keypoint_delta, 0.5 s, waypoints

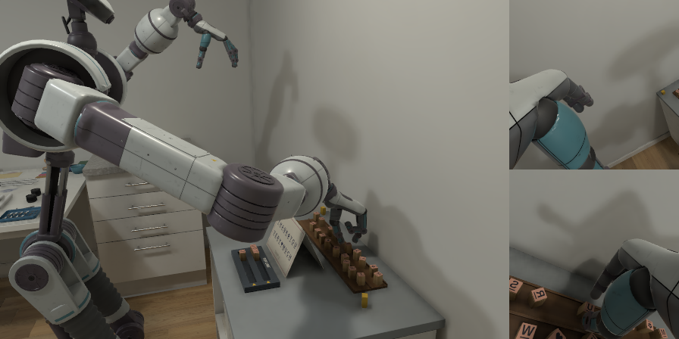R 273 561 1051, 3 100 -1, 100 -3 4, 11, tips 21 36 153, 23 80 155, 9 54 93. L -152 36 1560, 0 100 0, -97 0 -22, 119, tips 21 14 152, 30 -130 154, 6 -130 154. Base. Camera 619, -1 30 95, 100 3 0

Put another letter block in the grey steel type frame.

R500514500510499500491499500t500505499i500494499m500500499 L500500500 B500500500
